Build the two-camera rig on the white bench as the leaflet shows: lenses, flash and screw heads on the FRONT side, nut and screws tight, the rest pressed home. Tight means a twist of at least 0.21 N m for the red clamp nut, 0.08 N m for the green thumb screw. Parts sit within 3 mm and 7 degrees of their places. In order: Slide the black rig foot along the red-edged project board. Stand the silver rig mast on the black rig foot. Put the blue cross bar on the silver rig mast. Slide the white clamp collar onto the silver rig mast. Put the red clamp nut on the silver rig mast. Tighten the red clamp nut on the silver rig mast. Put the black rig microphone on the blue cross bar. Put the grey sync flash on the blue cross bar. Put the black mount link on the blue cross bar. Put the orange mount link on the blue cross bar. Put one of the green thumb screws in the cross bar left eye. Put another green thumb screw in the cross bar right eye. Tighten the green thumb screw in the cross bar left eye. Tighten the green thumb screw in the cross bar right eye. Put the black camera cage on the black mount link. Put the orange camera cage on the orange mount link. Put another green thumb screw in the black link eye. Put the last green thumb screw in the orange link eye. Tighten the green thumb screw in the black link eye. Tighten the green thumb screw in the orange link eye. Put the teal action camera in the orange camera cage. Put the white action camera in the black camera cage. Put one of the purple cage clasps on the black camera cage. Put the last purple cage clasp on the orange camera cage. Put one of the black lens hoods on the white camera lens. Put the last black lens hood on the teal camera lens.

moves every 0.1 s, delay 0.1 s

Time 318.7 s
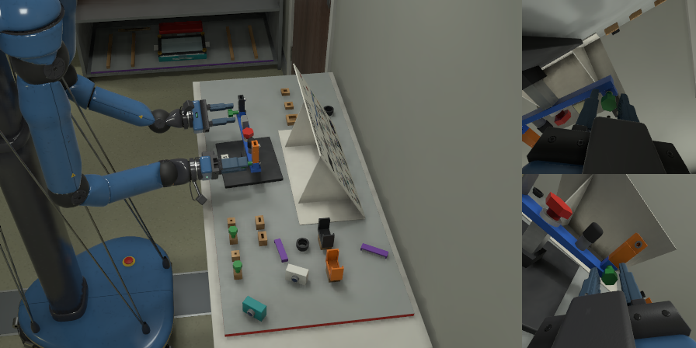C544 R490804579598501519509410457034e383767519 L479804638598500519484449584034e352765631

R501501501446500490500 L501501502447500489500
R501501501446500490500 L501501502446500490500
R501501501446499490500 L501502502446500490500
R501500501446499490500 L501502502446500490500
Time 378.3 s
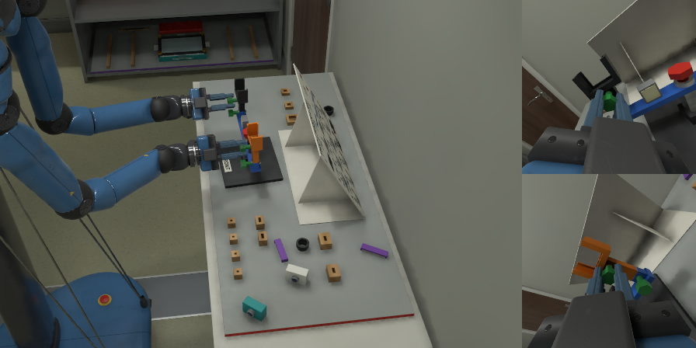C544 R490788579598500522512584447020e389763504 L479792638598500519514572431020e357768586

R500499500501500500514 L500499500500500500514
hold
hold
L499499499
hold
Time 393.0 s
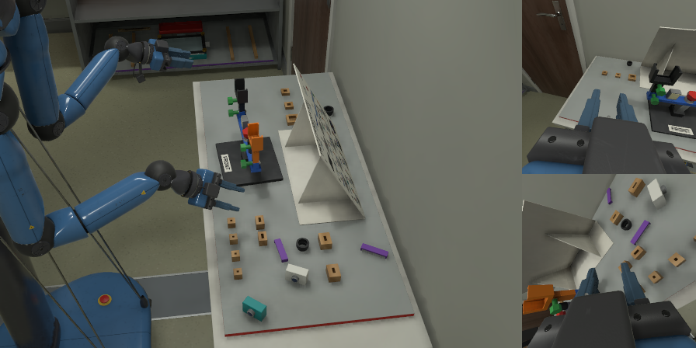C544 R487796531578560519472560425041e372768480 L443772667584540536534513407030e354767579

R510509443493499525500 L483484528491465500500
R511510442493499525500 L487486522494471497500
R511510441493499525500 L491490515496478496500
R510511441492500525500 L496495507498488498500
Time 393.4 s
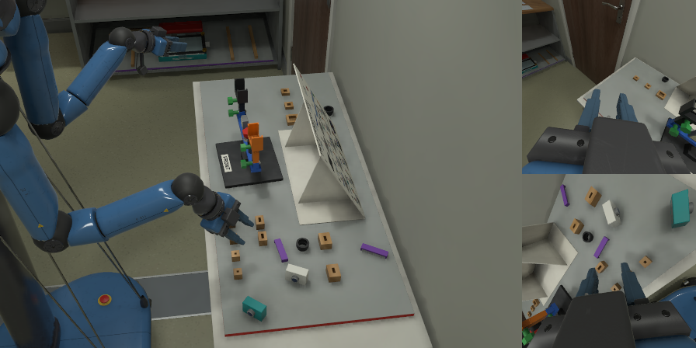C544 R491800506551585514455539420041e382767483 L436766678561546565573501431030e354767581

R510512441492500525500 L499498502
R510513441493500526500
R508515446493500525500
R505518461494499519500
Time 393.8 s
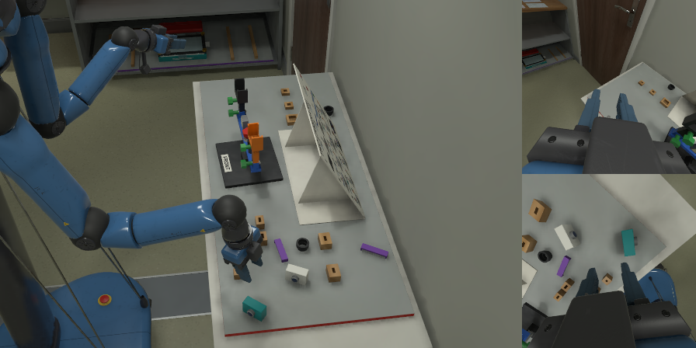C544 R496805480516599505447513416041e405762480 L435766679557546569577500436030e354767582

R503517476496499512500
R501509489497500506500
hold
hold
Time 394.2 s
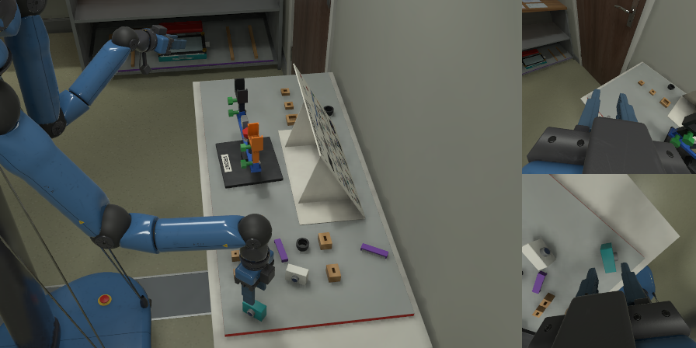C544 R497811471500600500446500416041e417756477 L436766679557546569577500436030e354767582

hold
hold
hold
R501501500
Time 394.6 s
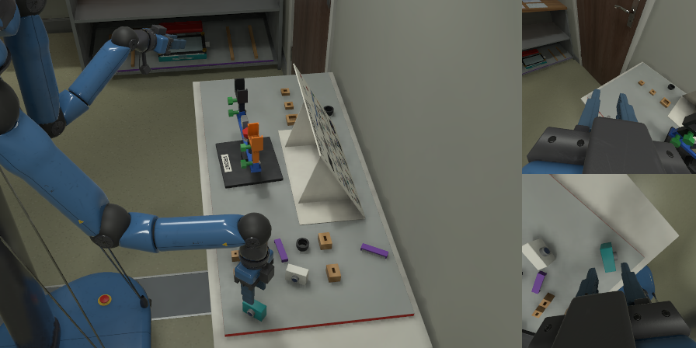C544 R497811471500600500446500416041e417756477 L435766679557546569577500436030e354767582

L500500500
hold
hold
R500514500
R499527501
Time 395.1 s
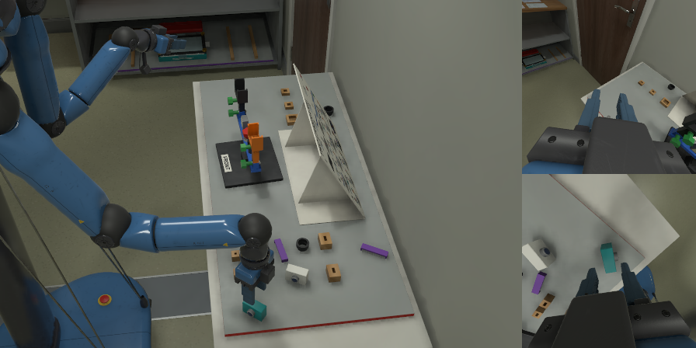C544 R497811471500600500446500416041e417756477 L436766679557546569577500436030e354767582

R499528501501500500500
R500522500
R500512500
hold
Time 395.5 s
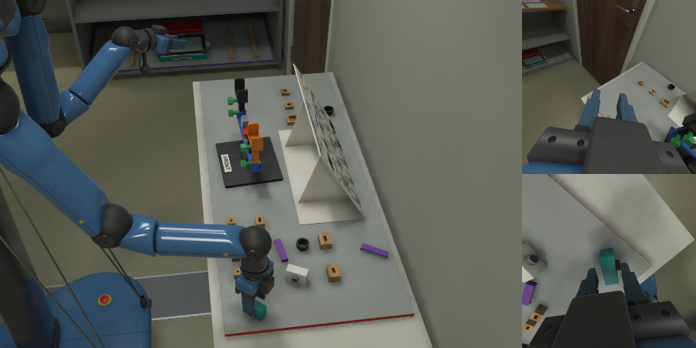C544 R497823471500600500446500416041e418756477 L436766679557546569577500436030e354767582

R500500500
R499500500500501500471
hold
hold
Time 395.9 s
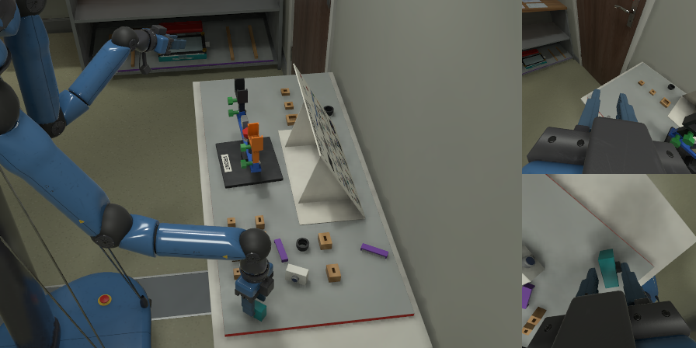C544 R497824471500600500446500416041e417756477 L436766679557546569577500436030e354767582

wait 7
R500499500
hold
hold
R501489503500502500500
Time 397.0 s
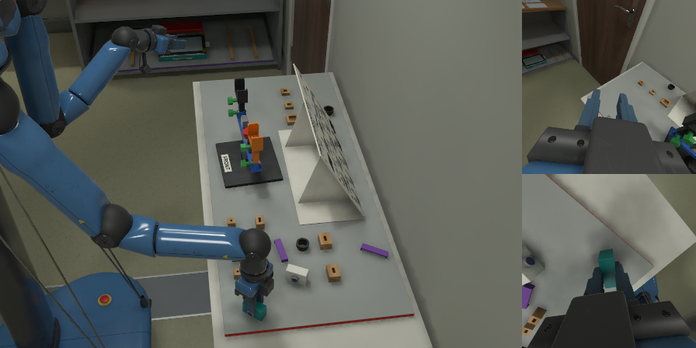C544 R497824471500600500446500416023e417756477 L436766679557546569577500436030e354767582

R503480509500506500500
R508478525500512500500
R513478542500517500500
R515475552500518500500
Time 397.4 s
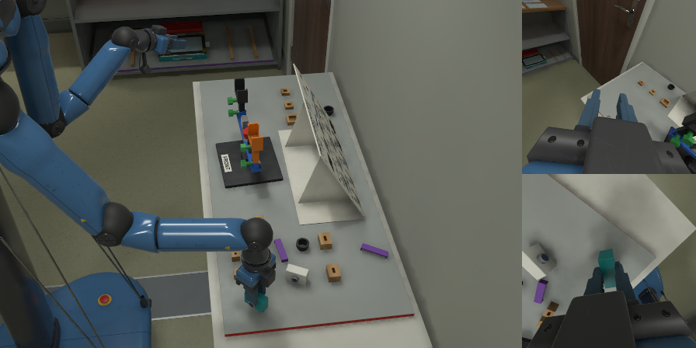C544 R498817476500600500438500422023e418755479 L436766679557546569577500436030e354767582

R514474555500518500500
R512472555500517500500
R511469554500516500500
R509467552500515500500
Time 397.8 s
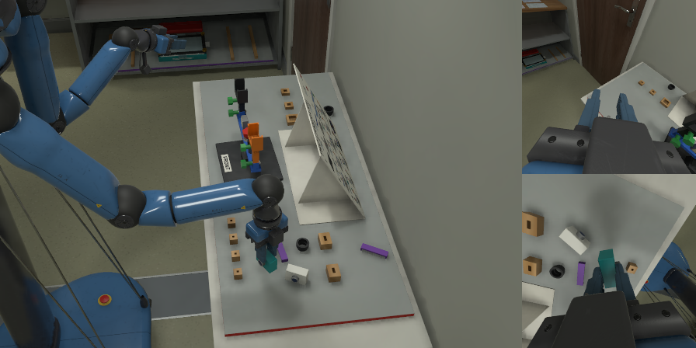C544 R505806500500600500419500442023e425750488 L436766679557546569577500436030e354767582

R507465551501514500500
R505464551501513500500
R504463551500512500500
R503462550500511500500
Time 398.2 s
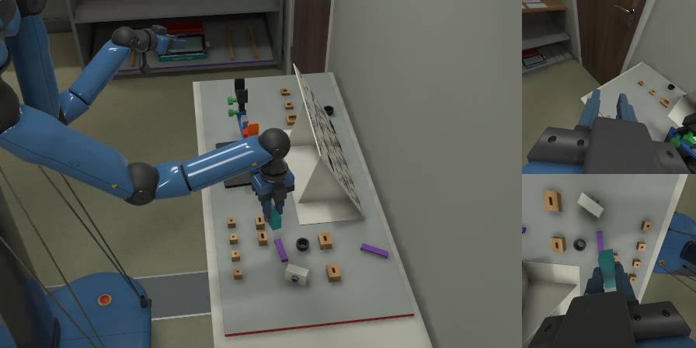C544 R508791523500600500408500461023e432743499 L436766679557546569577500436030e354767582

R500461550500510500500
R498461550500509500500
R496462549501507500500
R493463549501504500500
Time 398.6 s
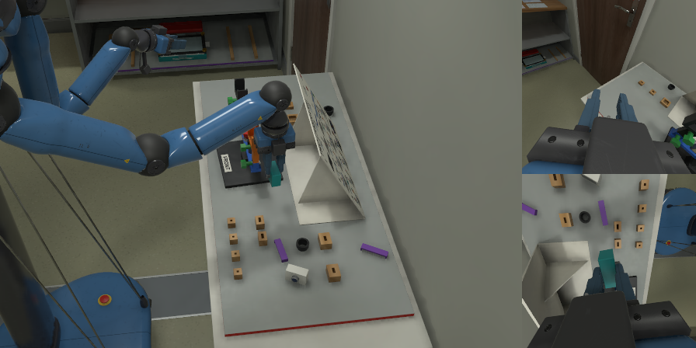C544 R508774546500600499403500476023e438732512 L436766679557546569577500436030e354767582

R489464550
R484469551
R479477550
R478494539
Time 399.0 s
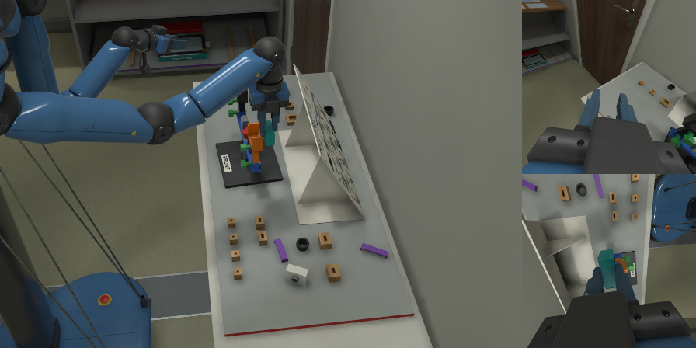C544 R504759568500600500402500480023e439720525 L436766679557546569577500436030e354767582

R481509526
R489517511 L500500499
R497515502
R501509499
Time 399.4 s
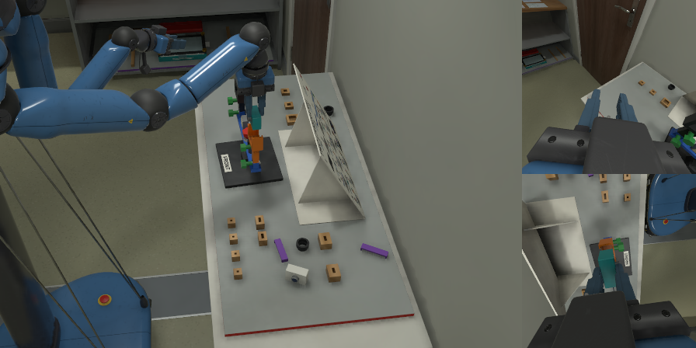C544 R496760581500600500402500479023e435719531 L435766679557546569577500436030e354767582

hold
hold
hold
R499499500
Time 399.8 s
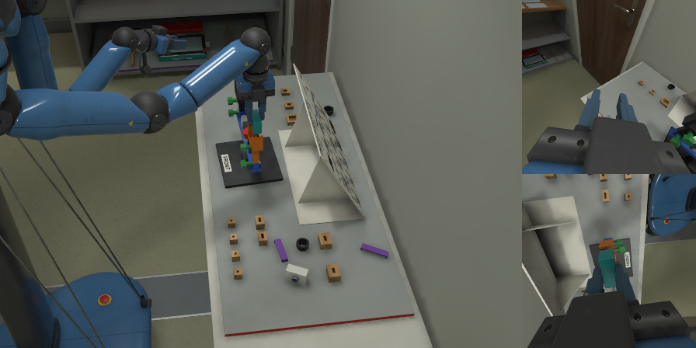C544 R496763580500600500402500479023e435719531 L436766679557546569577500436030e354767581

hold
R500502500
R499506500
R499508500
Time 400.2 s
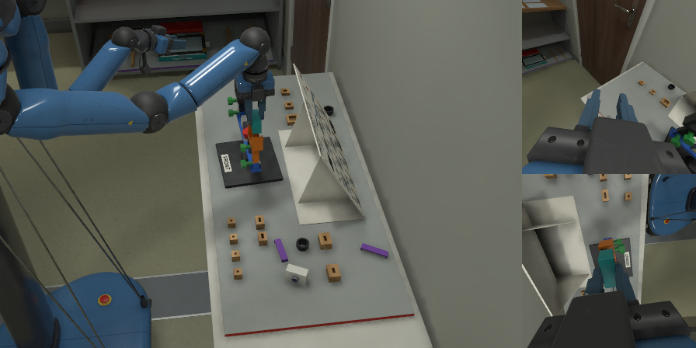C544 R496763581500600500402500479023e435719531 L436766679557546569577500436030e354767581

R500509501
R500511501
R499513500
R499515499501500500500
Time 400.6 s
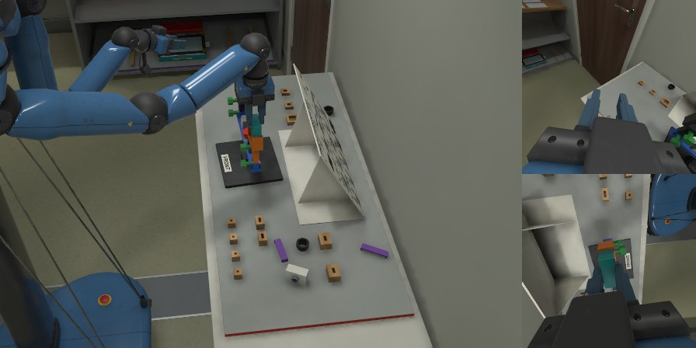C544 R496768581500600500402500479023e435720531 L436766679557546569577500436030e354767581

R500516499
R501515500
R500512500
R500507500
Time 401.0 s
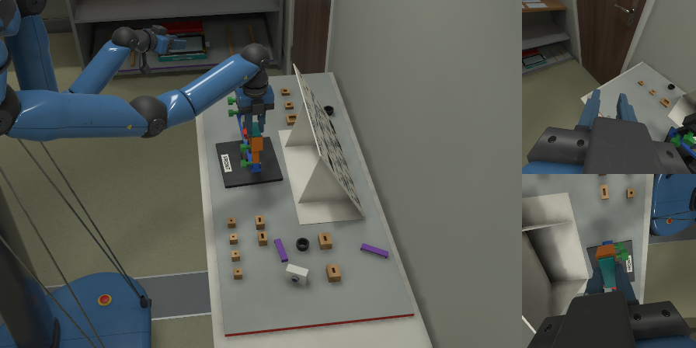C544 R496775581500600501402500479023e434722530 L436766679557546569577500436030e354767581

hold
hold
R499501501500500500510
hold
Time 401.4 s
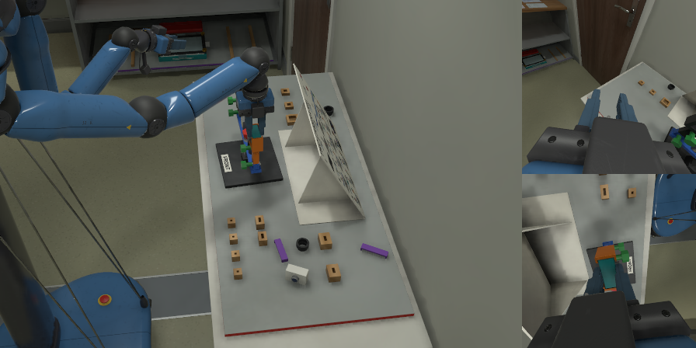C544 R496777580500600501402500479023e434722530 L436766679557546569577500436030e354767581

hold
hold
R500500500
hold
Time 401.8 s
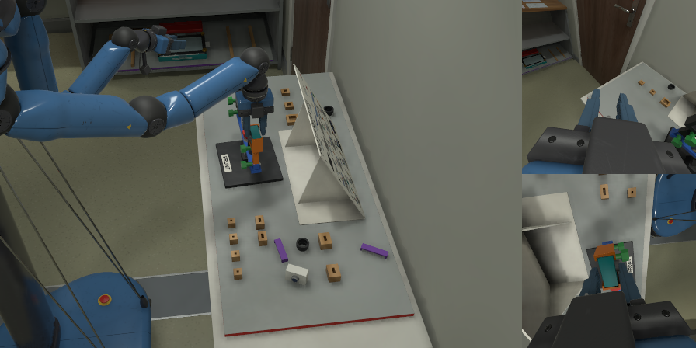C544 R496777581500600500402500479033e434722530 L436766679557546569577500436030e354767581

R500498499500500500507
R500488498
R501479494500499500500
R505479479500495500500
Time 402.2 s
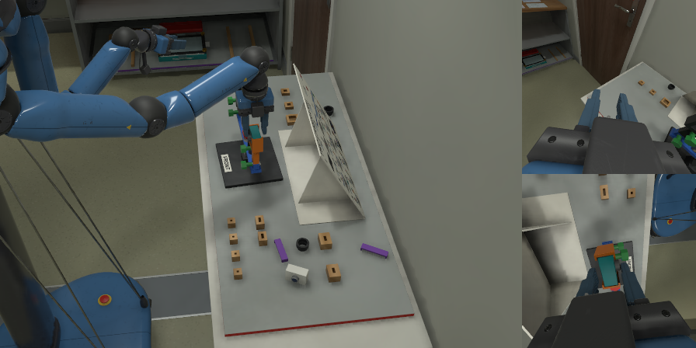C544 R496775580500600500402500479040e434722530 L436766679557546569577500436030e354767581

R508485461500490500500
R510494448500485500500 L500499499
R511503441500482500500
R510513440500479500500
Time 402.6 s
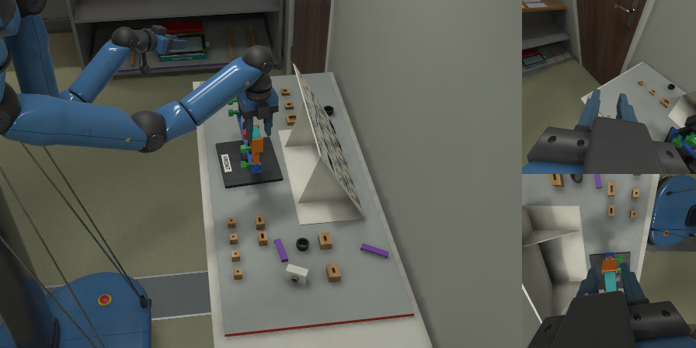C544 R499768566501600501406501465040e434729522 L436766679557546568577500436030e354767582

R507521442499477500500
R504526444499478500500
R503529446499480500500
R503530447499481500500
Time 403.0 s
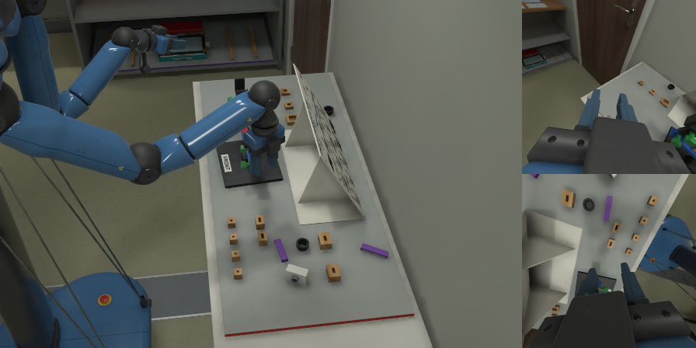C544 R502776540500600501422501437040e432740507 L436766679557546569577500436030e354767581

R503529446500483500500
R503528445500485500500
R503527445499487500500
R504526444499488500500
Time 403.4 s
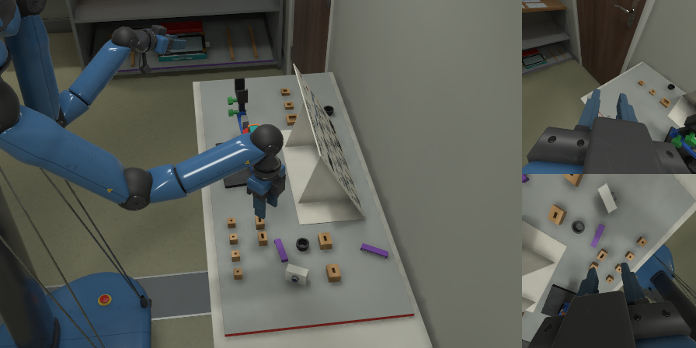C544 R504790516500600501442501419040e428747495 L436766679557546569577500436030e354767582

R504525444500489500500
R504523444500491500500
R504522443499492500500
R505521443499492499500
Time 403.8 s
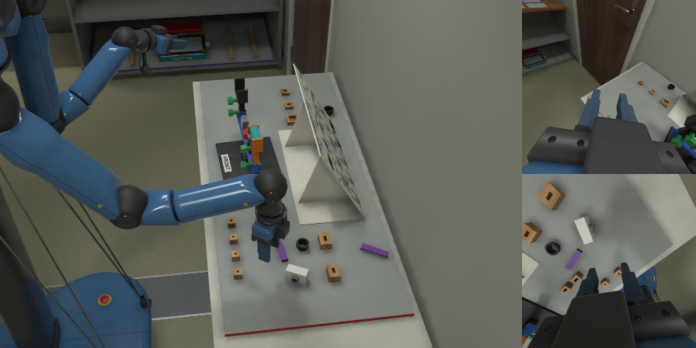C544 R506801491500600501456501410040e426750484 L436766679557546569577500436030e354767581

R506520445500493499500
R505518455
R503514467499499500500
R502507483
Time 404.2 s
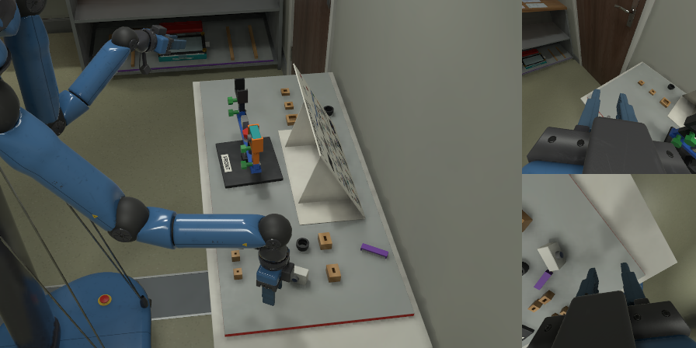C544 R508810467500600501465501406040e428749475 L436766679557546569577500436030e354767581

hold
hold
hold
hold
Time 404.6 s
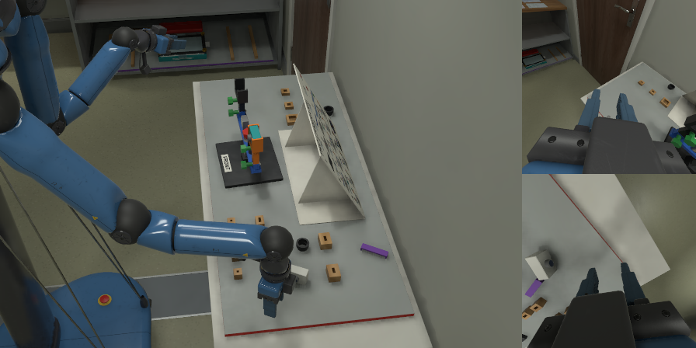C544 R508812463500600500465500406040e429748473 L436766679557546569577500436030e354767581

B502503500
B508513500
B516526501
L502504505500500500500 B523538502
